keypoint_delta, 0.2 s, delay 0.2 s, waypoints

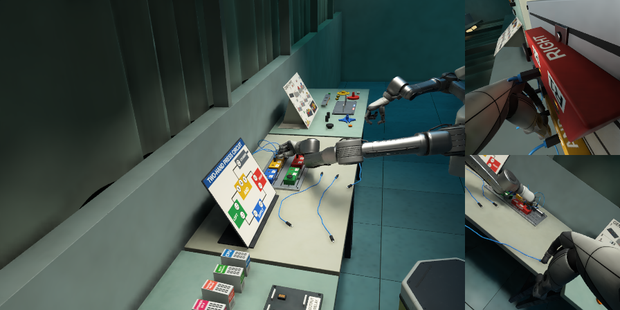R 716 754 2024, -2 100 -7, -98 0 21, 13, tips 16 30 123, 18 71 124, 7 47 80, -11 43 71. L 163 844 1908, -91 39 16, -17 0 -98, 2, tips 17 -37 122, 19 -61 123, 7 -49 67, -11 -46 60. Base. Camera 899, -3 40 92, 100 8 0

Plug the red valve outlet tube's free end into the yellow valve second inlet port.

R454521406495498482489498494t500500500i500500500m500500499r500500500 L505498498496492491500492509t499505500i499491500m500501507r500503508 B500500500
